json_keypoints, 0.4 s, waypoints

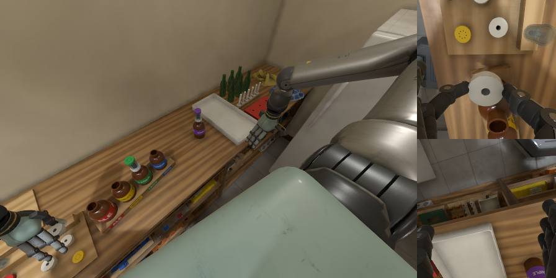R 360 -502 1097, 0 -1 -100, 0 100 -1, 126, tips 0 -75 145, 23 74 147, 0 74 147, -23 74 147. L 449 397 1060, 0 0 -100, 99 10 0, 36, tips 0 27 144, 23 -78 145, 0 -26 146, -23 -88 140. Base. Camera 118 -39 1658, 52 -32 -79, -52 -85 0
{"right": {"points": [360.5, -500.9, 1217.1, 360.3, -575.3, 1098.0, 360.4, -429.2, 1096.3], "thumb": [0.0, -75.3, 145.1], "index": [23.0, 73.6, 146.7], "middle": [0.0, 73.6, 146.7], "ring": [-23.0, 73.6, 146.7]}, "left": {"points": [449.5, 396.8, 1180.5, 477.0, 399.5, 1060.4, 421.6, 393.8, 1060.5], "thumb": [0.0, 26.9, 144.4], "index": [23.0, -77.9, 145.3], "middle": [0.0, -26.4, 146.1], "ring": [-23.0, -88.5, 140.4]}, "base": [0.0, 0.0, 0.000]}

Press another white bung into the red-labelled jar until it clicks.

{"right": {"points": [360.7, -503.0, 1216.9, 360.5, -575.9, 1096.8, 360.5, -429.8, 1097.0]}, "left": {"points": [479.2, 316.5, 1193.8, 499.2, 318.0, 1073.9, 459.6, 314.2, 1073.8], "thumb": [0.0, 5.3, 137.1], "index": [23.0, -78.7, 144.7], "middle": [0.0, 6.6, 132.0], "ring": [-23.0, -88.7, 140.3]}, "base": [0.0, 0.3, 0.000]}
